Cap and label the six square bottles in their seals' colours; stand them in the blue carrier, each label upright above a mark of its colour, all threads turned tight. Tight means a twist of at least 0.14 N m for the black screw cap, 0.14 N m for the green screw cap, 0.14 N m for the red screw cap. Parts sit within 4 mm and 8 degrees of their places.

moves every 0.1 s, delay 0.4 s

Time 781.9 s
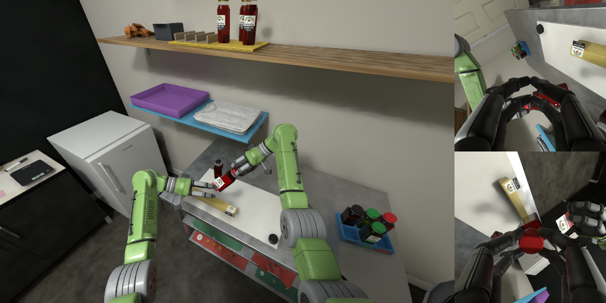C540 R509634377437577502439452437021t519483646i518520646m482521646r482482646e547610302 L483641355593536507467577555000t519506646i518493646m482494647r482507646e440628275

L500499499
hold
R500499499
R500499499
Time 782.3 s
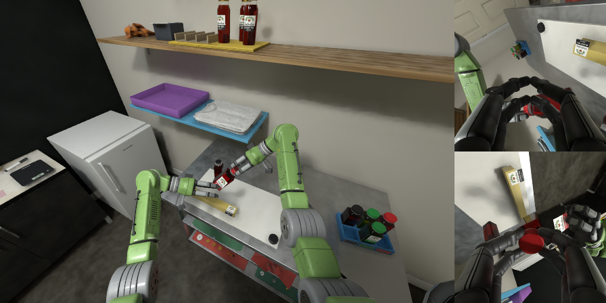C540 R508633378434575503446456428021t519483646i518520646m482521646r482482646e548611303 L485641355593535507467577555000t519506646i518493646m482494647r482507646e441629275

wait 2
R500498498497503501500 L502502503500500499500
R500498498493507501500 L505504507500500498500
R501499499492509500500 L506506509500501497500
R501499499492508500500 L506506510
R500499499495505501500 L505505508499498500500i500503498
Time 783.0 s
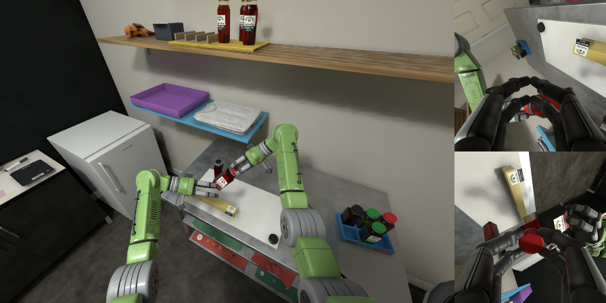C540 R508633378434575503446456428021t519483646i518520646m482521646r482482646e548611303 L485641355593535507467577555000t519506646i518493646m482494647r482507646e441629275

R500498498i501477490m501476490r501521491 L504503506497496502500
Ri501477490m501476490r501521491 L502502504492492506500
Ri501477490m501476490r501521491 L502501503489489509500
R500498498500500500500i501478491m501476490r501521491 L502500502487487510500
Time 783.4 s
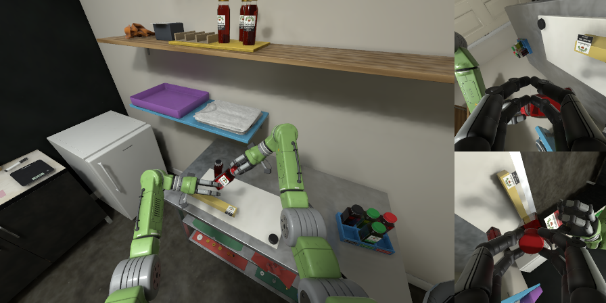C540 R508633378435576502439449439021t519483646i518520646m482521646r482482646e548610303 L488643359594532506470578555000t519506646i518493646m482494647r482507646e441628279

Ri501478491m501476490r501521491 L503498502486487510500
Ri501478491m501476490r501521491 L504497502485487511500
Ri501478491m501476490r501521491 L505497502486487511500
Ri501478491m501476490r501521491 L504497501489490509500i500504499
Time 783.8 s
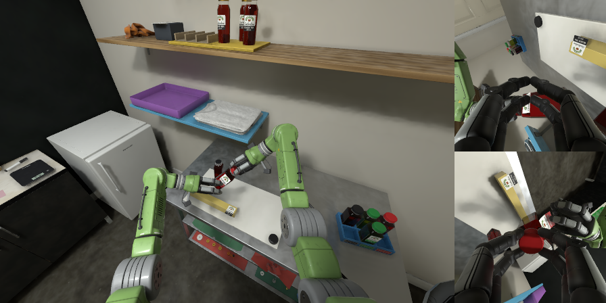C540 R508633378434575502438448441021t519483646i518520646m482521646r482482646e548610303 L489645362591540511459580543000t519506646i518493646m482494647r482507646e442628278

Ri501478491m501476490r501521491 L503497501492493506500
Ri501478491m501476490r501521491 L502498500496496503500
Ri501478491m501476490r501521491 L500499499
Ri501478491m501476490r501521491
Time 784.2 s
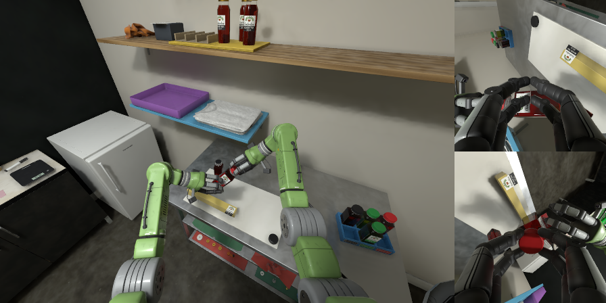C540 R508633378435576502438448441021t519483646i518520646m482521646r482482646e548610303 L490645363581556518441579517000t519506646i518493646m482494647r482507646e445626277

Ri501478491m501476490r501521491 L499500498500500500500
Ri501478491m501476490r501521491
Ri501478491m501476490r501521491
Ri501478491m501476490r501521491 L500499498501501499500
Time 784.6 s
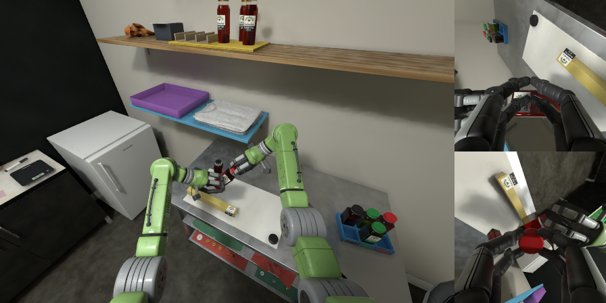C540 R508633378435576502438448441021t519483646i518520646m482521646r482482646e547610303 L491644364576562519436577507000t519506646i518493646m482494647r482507646e446625277

Ri501478491m501476490r501521491 L498501497508507494500
Ri501478491m501476490r501521491 L495502495516514489500
Ri501478491m501476490r501521491 L493503494520518486500
Ri501478491m501476490r501521491 L493502494519517486500
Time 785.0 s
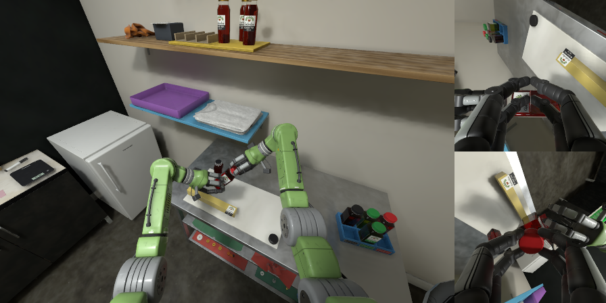C540 R508633378435576502438448441021t519483646i518520646m482521646r482482646e547610303 L490644364576562519436577507000t519506646i518493646m482494647r482507646e446625277

Ri501477491m501476490r501521491 L495501496512511490500
Ri501477490m501476490r501521491 L499499498504503497500
Ri501478490m501476490r501521491 L503499500492493506500
Ri501478491m501476490r501521491 L505497502483485513500
